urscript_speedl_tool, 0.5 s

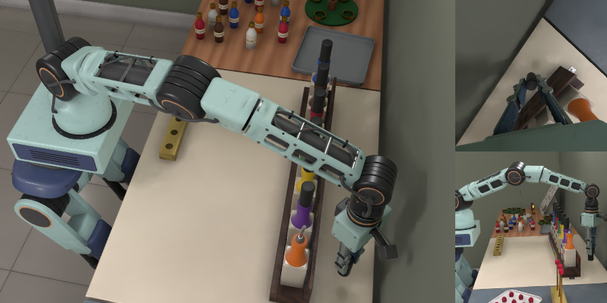R 250 1019 541, 1 100 1, -76 1 -65, 25. Base. Camera 1903, 0 77 63, 100 0 0

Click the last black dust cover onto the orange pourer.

speedl(in_tool([-0.018, 0.021, -0.228, 0.00, 0.00, 0.00]), a=5)
rq_move(255)
set_base([0.000, 0.000, 0.000])
